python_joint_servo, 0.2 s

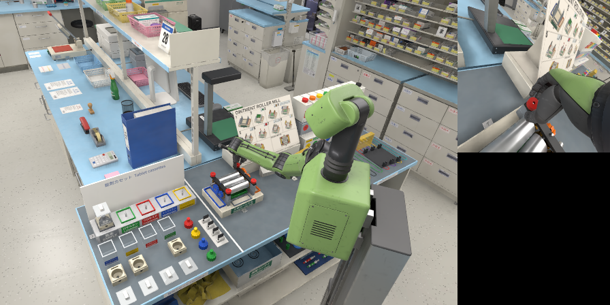R joints 25 40 53 -72 82, 474 -621 138, 7 -1 -100, -10 -99 0, 36, tips 15 21 124, 24 72 125, 6 73 125, -10 40 66. Torso joints 913. Base. Camera 117 713 1209, 24 -78 -58, -94 -33 5
arm.servo_j([0.428, 0.699, 0.917, -1.258, 1.428])
arm.gripper.move(0.036)
arm.move_thumb(0.015, 0.021, 0.124)
arm.move_index(0.024, 0.072, 0.125)
arm.move_middle(0.006, 0.073, 0.125)
arm.move_ring(-0.010, 0.040, 0.066)
torso.move(0.913)
base.move(0.000, 0.000, 0.000)

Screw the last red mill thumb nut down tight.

arm.servo_j([0.507, 0.695, 0.794, -1.178, 1.278])
arm.gripper.move(0.037)
arm.move_thumb(0.015, 0.020, 0.124)
arm.move_ring(-0.010, 0.041, 0.066)
